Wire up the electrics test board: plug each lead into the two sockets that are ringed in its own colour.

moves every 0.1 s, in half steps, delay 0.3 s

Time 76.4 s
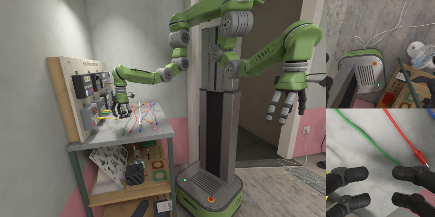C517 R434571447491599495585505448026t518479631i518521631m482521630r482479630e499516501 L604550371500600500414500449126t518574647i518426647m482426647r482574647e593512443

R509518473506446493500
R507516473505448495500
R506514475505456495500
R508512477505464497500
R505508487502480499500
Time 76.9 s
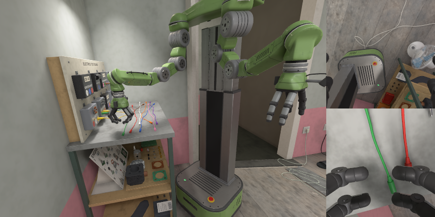C517 R436575440498600498600502491026t518479631i518521631m482521630r482479630e494514494 L604550371500600501414500449126t518574647i518426647m482426647r482574647e593512443

R503502497
hold
hold
R499514504498488500500
R497530503498476501500
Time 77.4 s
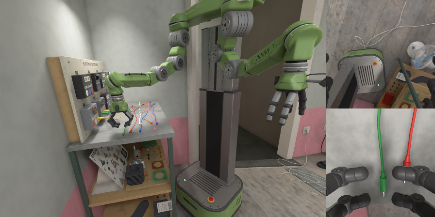C517 R437577437500600501600500508026t518479631i518521631m482521630r482479630e492513491 L605550371500600501414500449126t518574647i518426647m482426647r482574647e593512443

R498536501500478502500
R498532501500486500500
R500526502498492500500
R500518502
R500508502
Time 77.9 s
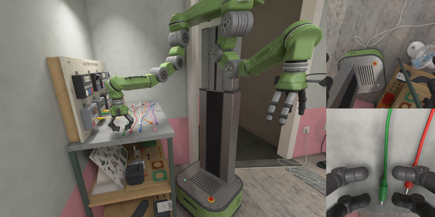C517 R436585437500600500597500523026t518479631i518521631m482521630r482479630e492515490 L604550371500600501414500449126t518574647i518426647m482426647r482574647e593512443

R498502501
R495504503
R491506502
R489506501
R491508502
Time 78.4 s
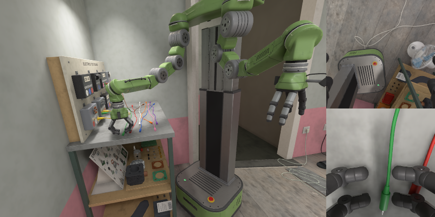C517 R436587437500600499597500524026t518479631i518521631m482521630r482479630e491515490 L605550371500600501414500449126t518574647i518426647m482426647r482574647e593512443

R495508503m500499501
hold
hold
Rm500500502
Rm500501502
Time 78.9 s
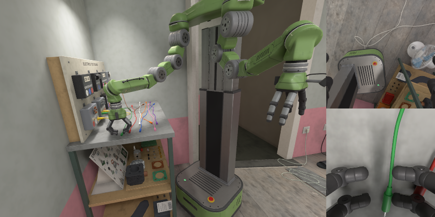C517 R433588436501600499597500524026t518479631i518521631m482520630r482479630e489514489 L605550371500600501414500449126t518574647i518426647m482426647r482574647e593512443

hold
Rm500502501
R503506505502500500500
R503504505504500493500m500503501
R503504503505500487500
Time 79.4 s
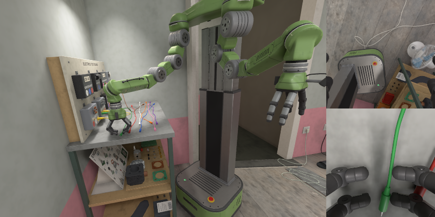C517 R433588436501600499597500524025t518479631i518521631m482519631r482479630e489514489 L605550371500600501414500449126t518574647i518426647m482426647r482574647e593512443

R501502502502500490500
R501500502m500502501
Rm500500499
Rm500499499
hold
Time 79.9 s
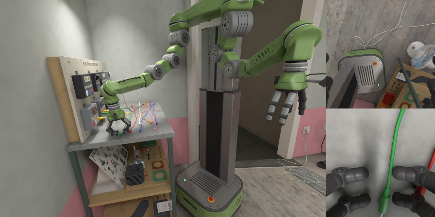C517 R434588436508600501597492524025t518480630i518521631m482522632r482480630e485510487 L604550371500600501414500449126t518574647i518426647m482426647r482574647e593512443

hold
hold
hold
Rt500503500i500497500m500497500r500503500
R501500504t500504500i500495500m500495500r500505500
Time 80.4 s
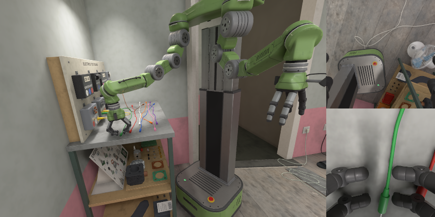C517 R434588436508600501597492524025t518480630i518521631m482521631r482480630e485510487 L605550371500600501414500449126t518574647i518426647m482426647r482574647e593512443

Rt500504500i500495500m500495500
Rt500503500i500495500m500495500r500504500
Rt500502501i500495500m500495500r500504501
Rt500502501i500495500m500495500r500504501
Rt500503500i500495500m500495500r500505500
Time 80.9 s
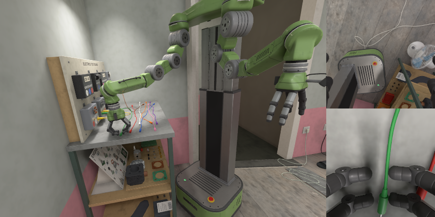C517 R434588437508600501597492524015t518484630i518516631m482516631r482484630e485510487 L604550371500600501414500449126t518574647i518426647m482426647r482574647e593512443

Rt500504500i500495500m500498500r500501500
Rt500504500i500495500m500500499
Rt500504500i500495500m500500499
Rt500504500i500495500
Rt500504500i500494500
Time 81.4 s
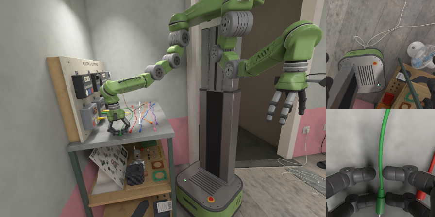C517 R434588437508600501597492524003t518489631i518508631m482512631r482487631e485510487 L605550371500600501414500449126t518574647i518426647m482426647r482574647e593512443

Rt500505500i500494499
Rt500503498i500494496m500495498r500506498
Rt500511492i500482487m500483491r500517490
Rt500518486i500473477m500475482r500526481
Rt500519484i500471474m500473479r500527478
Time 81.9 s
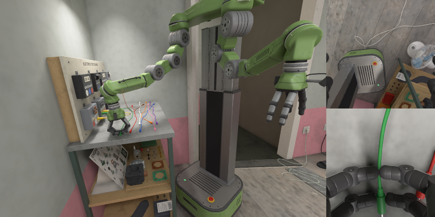C517 R434588437507600501597492524000t518491632i518506632m482512630r482488631e485510487 L605550371500600501414500449126t518574647i518426647m482426647r482574647e593512443

Rt500519485i500472475r500527479
hold
hold
hold
hold
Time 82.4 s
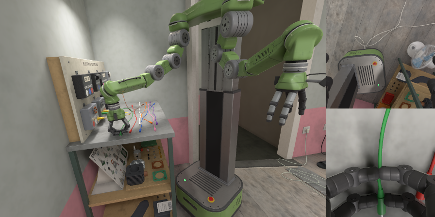C517 R434588437508600501597492524000t518493630i518504631m482510630r482490630e485510487 L604550371500600501414500449126t518574647i518426647m482426647r482574647e593512443

R501492502
R501486502
R500478502
R501468502
R501456502
R501456502
R501470502
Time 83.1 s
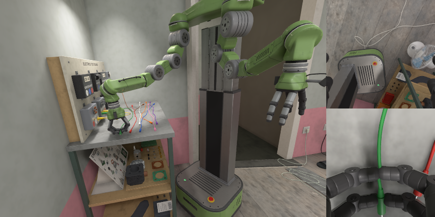C517 R434585437508600501597492524000t518493630i518504631m482510630r482490630e486510488 L604550371500600501414500449126t518574647i518426647m482426647r482574647e593512443

hold
hold
hold
R500498502
hold
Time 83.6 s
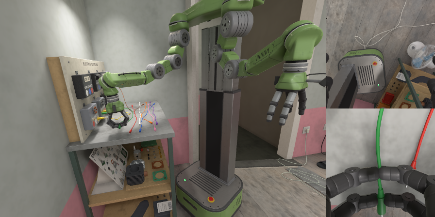C517 R434578437508600501597492524000t518493630i518504631m482510630r482490630e486508488 L605550371500600501414500449126t518574647i518426647m482426647r482574647e593512443

hold
hold
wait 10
R501470513501510502500
R499440527500520506500
R499416537501530511500
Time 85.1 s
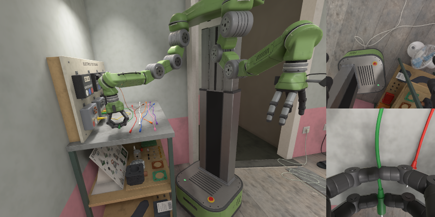C517 R434578437508600501597492524000t518493630i518504631m482510630r482490630e486508488 L604550371500600501414500449126t518574647i518426647m482426647r482574647e593512443

R501402546501536513500 L503498503
R500392548501540513500
R497388551503542513500e517470523
R496392557503544513500
R493404566503544513500
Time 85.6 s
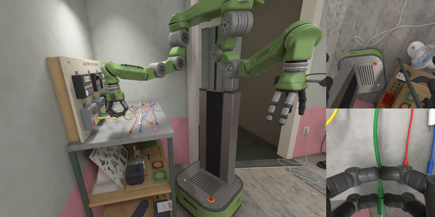C517 R433558445499600500600501499000t518493630i518504631m482510630r482490630e492505496 L605550371500600501414500449126t518574647i518426647m482426647r482574647e593512443

R487434590503544513500
R482462611503544513500
R479478621503544513500
R479484623502544515500
R479486623502544515500
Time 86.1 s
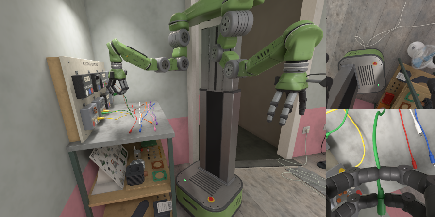C517 R430534467485599505589515456000t518493630i518504631m482510630r482490630e498500506 L605550371500600501414500449126t518574647i518426647m482426647r482574647e593512443

R479484621503544513500
R478484618503544513500
R478486618502544515500
R478486620502544515500
R476486620502544515500
